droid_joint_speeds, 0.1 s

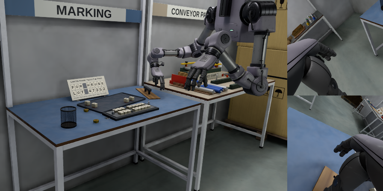R joints -7 45 98 82 -91 -93, 325 -405 82, 0 0 -100, -14 99 0, 96, tips 15 -7 124, 26 104 125, 5 104 125, -11 40 66, -27 38 59. L joints -4 7 139 -9 -101 23, 380 331 260, 1 0 -100, -91 -42 -1, 96, tips 15 12 123, 26 -105 124, 5 -106 125, -16 -106 122, -40 -102 103. Torso joints 509. Base. Camera 865 1355 501, -23 -94 -26, -97 22 5

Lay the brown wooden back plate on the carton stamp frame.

[-0.44, 0.53, -0.01, 0.43, 1.47, 1.15, 0.19, 0.000, 0.038, -0.003, -0.001, -0.035, -0.007, 0.000, -0.036, 0.000, 0.000, 0.000, 0.000, 0.000, 0.000, 0.000, 0.01, 0.01, -0.01, 0.01, 0.00, 0.01, 0.00, 0.000, 0.000, 0.000, 0.000, 0.000, 0.000, 0.000, 0.000, 0.000, 0.000, 0.000, 0.000, 0.000, 0.000, 0.000, 0.000, 0.000, 0.000, 0.00]
